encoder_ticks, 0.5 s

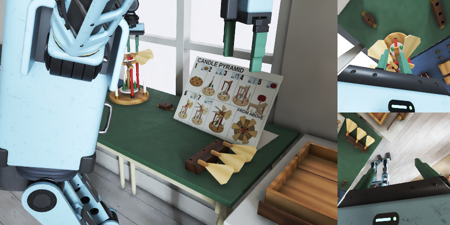R joints -1 126 36 118 -53 87 -137, 352 -320 456, 0 0 -100, 0 -100 0, 110. L joints 80 111 -70 113 96 -84 -103, 259 586 278, 0 2 -100, -96 30 0, 28. Torso joints 486. Base. Camera 57 -886 613, 23 88 -41, 97 -25 0
2038,3478,2456,3386,1449,3039,489,110,2959,3307,1257,3338,3135,1094,875,28,486,0,0,2048

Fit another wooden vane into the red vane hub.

2038,3477,2456,3386,1449,3039,488,110,2938,3108,1375,3469,3099,985,1348,28,486,0,0,2048
